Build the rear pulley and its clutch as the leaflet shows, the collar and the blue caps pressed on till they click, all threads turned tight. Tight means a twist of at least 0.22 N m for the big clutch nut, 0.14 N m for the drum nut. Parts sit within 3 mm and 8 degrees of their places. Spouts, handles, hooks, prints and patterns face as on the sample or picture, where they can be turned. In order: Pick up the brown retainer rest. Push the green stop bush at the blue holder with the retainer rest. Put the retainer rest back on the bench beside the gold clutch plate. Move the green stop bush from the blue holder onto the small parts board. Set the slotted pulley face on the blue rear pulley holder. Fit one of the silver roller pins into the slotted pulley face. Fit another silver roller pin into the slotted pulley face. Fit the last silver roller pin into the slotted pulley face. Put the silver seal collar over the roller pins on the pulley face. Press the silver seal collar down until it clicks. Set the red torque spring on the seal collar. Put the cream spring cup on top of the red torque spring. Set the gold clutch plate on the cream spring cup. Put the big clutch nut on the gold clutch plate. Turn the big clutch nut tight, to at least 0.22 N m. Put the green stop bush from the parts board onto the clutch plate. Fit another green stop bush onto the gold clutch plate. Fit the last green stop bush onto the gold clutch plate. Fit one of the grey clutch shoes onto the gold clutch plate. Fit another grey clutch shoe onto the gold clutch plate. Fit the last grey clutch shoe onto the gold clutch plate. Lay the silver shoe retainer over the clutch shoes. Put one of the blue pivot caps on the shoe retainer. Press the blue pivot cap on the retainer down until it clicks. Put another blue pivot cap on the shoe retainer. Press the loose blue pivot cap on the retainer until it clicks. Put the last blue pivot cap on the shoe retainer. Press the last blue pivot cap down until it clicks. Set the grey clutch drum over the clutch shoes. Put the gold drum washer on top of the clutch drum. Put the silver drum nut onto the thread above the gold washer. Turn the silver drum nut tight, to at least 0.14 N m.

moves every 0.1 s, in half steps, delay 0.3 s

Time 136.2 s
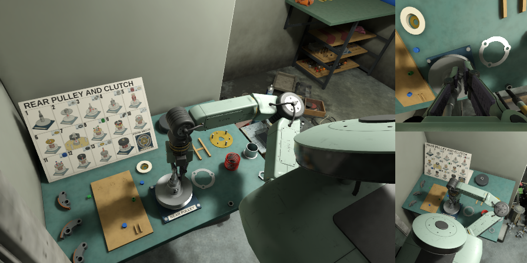C546 R498692387500600501598499518009e583638415

hold
hold
hold
hold
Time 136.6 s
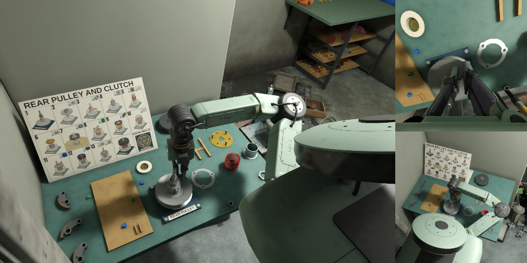C546 R498691388501600501598499518009e584638415

R505496504
R511494512
R523502526
R535516542
R546534554e560542495
R550548555
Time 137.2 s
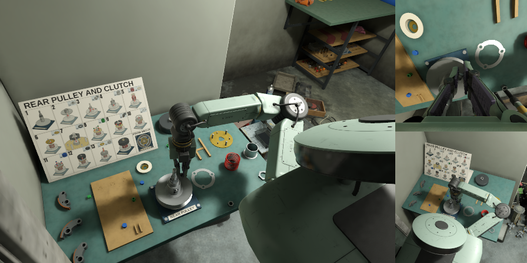C546 R501690391501600501598499518009e587639414

R542556546499500502500
R531556535
R519548520
R508536509
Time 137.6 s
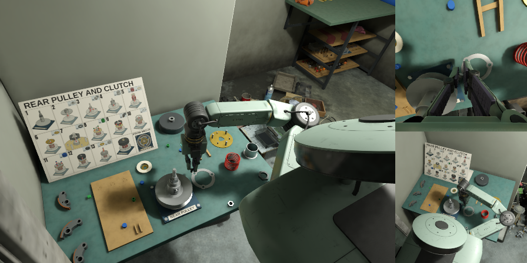C546 R511700402500600500598500518009e600648413

R501520502
R499510502
R500504500
hold
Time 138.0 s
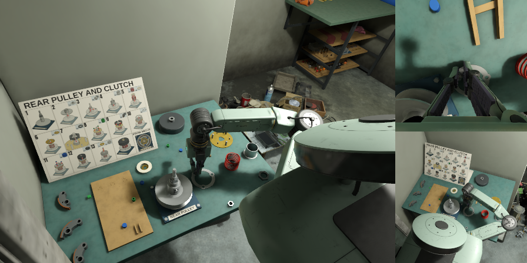C546 R513708405500600500598500518009e604653412

hold
R500502500500500500515
hold
hold
hold
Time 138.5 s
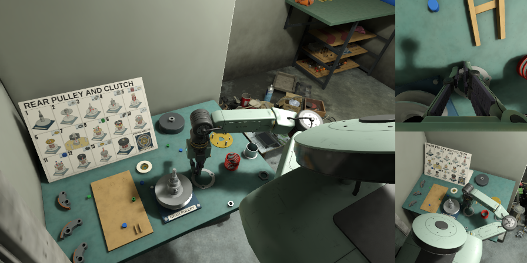C546 R513709405500600500598500518009e604653412

hold
hold
hold
hold
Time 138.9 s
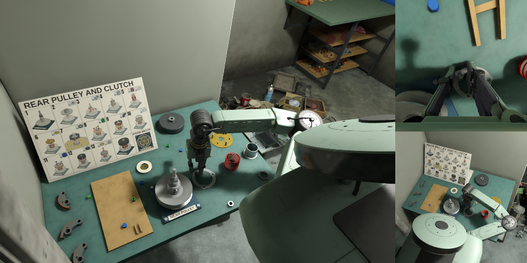C546 R513709405500600500598500518025e604653412

R500496500500500500518
R500490500
R500482500
R500476500
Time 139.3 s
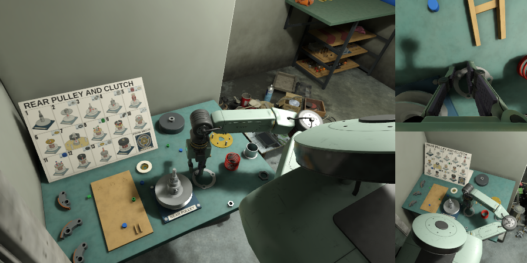C546 R513709405500600500598500518025e604653412

R500474500
R500476500
R500484500
R500492500
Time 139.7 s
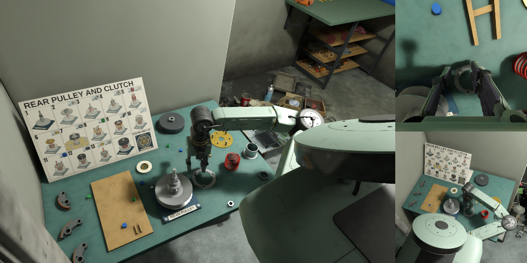C546 R513704405499600500598500518043e604650412

hold
hold
hold
hold
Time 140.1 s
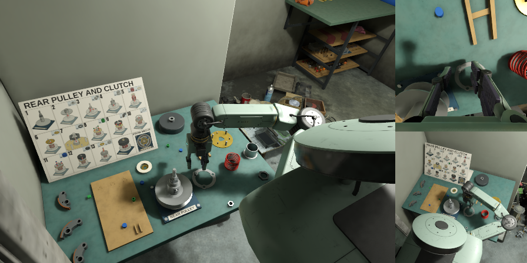C546 R513701405500600500598500518042e604649411

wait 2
R501492498500494500500
R501482498500482500540
R503476497500460500540
R506474494501440498540
R509478490500424500540e504492495
R509484490498414499540e505500497
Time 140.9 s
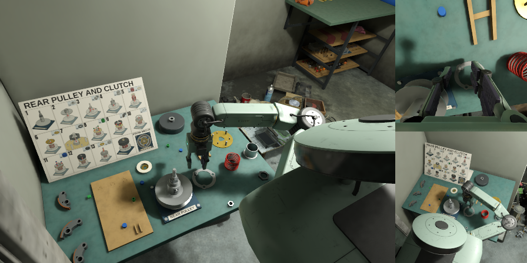C546 R514699405499600500596500528045e603649411

R509492490500410500538e506492494
R507502490500412500500e507498496
R509508490500410500500e507506498
R509514490500408500500e509506497
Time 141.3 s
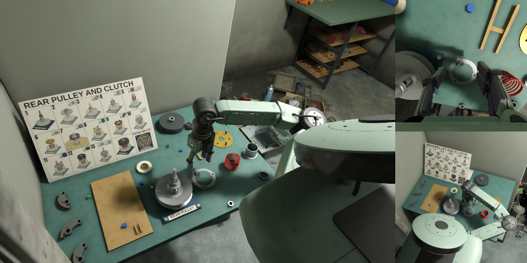C546 R515694403500600500564500577077e605648411

R509518490500410500500e506518500
R509522490500408500500e509516499
R509522492500410500500e509510497
R509520490501412498500e503522503
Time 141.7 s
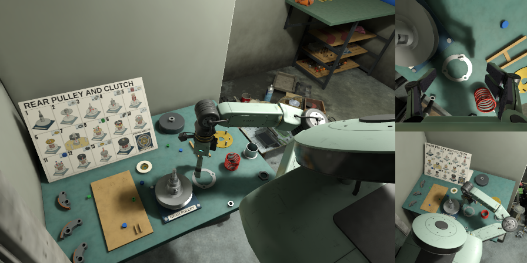C546 R517697400500600500500500600102e606651410

R509520490500418500500e504524501
R509522492500428500500e511498493
R506518494500446500500e508496494
R503510497498468499500
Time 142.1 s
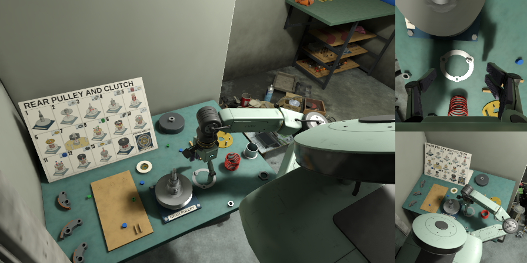C546 R519701398500600500437500578102e608655410

R500506500498486499500
R500502500500496500500
hold
hold
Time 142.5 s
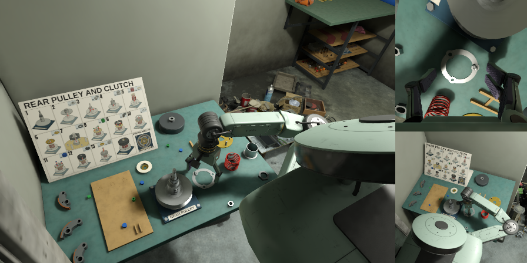C546 R521705397501600500414501551102e609655410

hold
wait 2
R502506501
R502516501500502500500
R503524503
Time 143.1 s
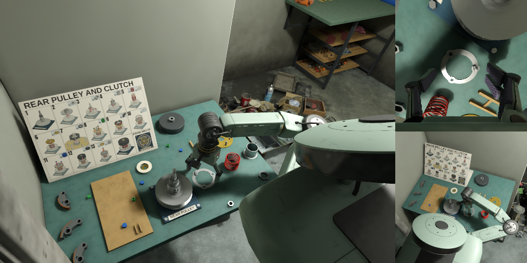C546 R521705397500600500414500550102e609655410

R503528503
R504524501
R502518501
R500508500
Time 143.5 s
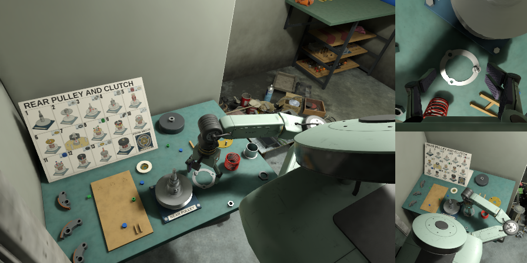C546 R521710398500600500414500551102e610658409

R500504500
hold
R500500500
R500500500500502500492
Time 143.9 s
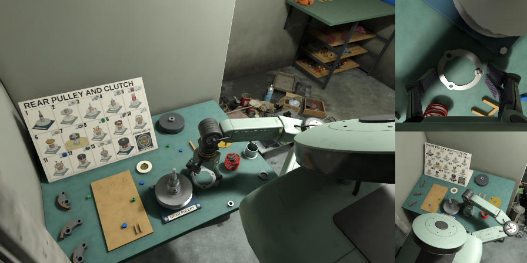C546 R521712398500600500414500551102e610659409

hold
hold
hold
hold
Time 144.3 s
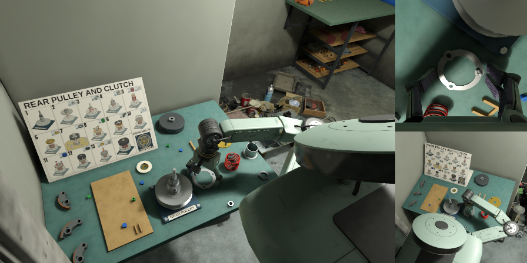C546 R521712398500600500414500552099e611659409

R500504500500500500497
hold
hold
R501494504
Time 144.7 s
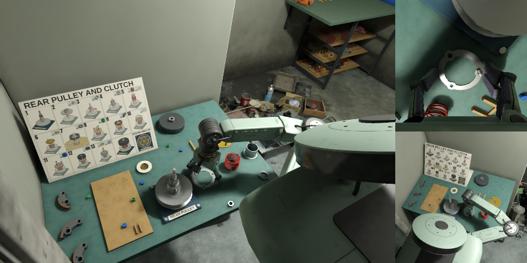C546 R521712398500600500414500552095e611659409

R500484513
R498474533500498500500
R497468558
R498470581
R497478597500498500500
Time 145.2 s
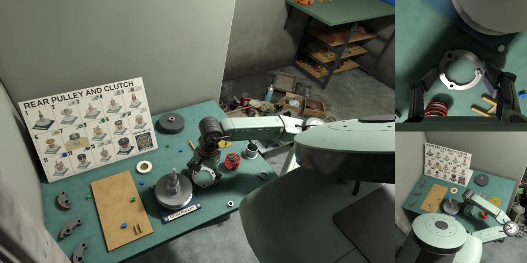C546 R521708401500600500414500551095e611658409

R498484602
R499486606
R499488606502498501500e480466504
R497492604e477464506
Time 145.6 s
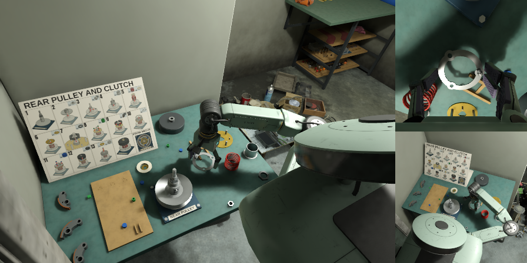C546 R521704418500600499414500550095e609657410

R496492608
R496496608502498499500
R499504606
R497510604504498501500
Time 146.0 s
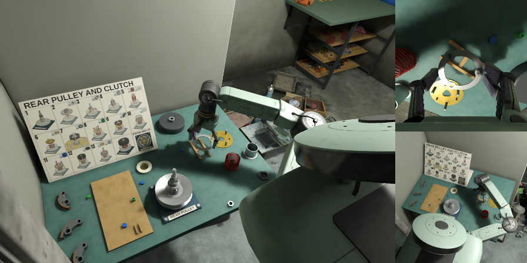C546 R520701441500600499413500549095e604653412

R497520593504498501500
R497530579
R498530554502498501500
R499522531
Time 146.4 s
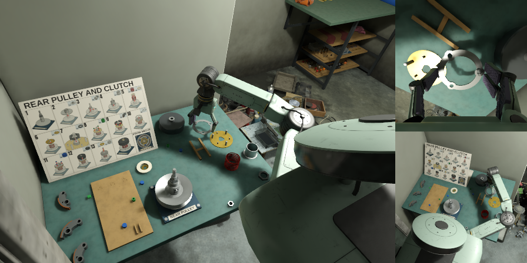C546 R520702465500600499412500548095e594654417

R498510512
hold
hold
R500500500
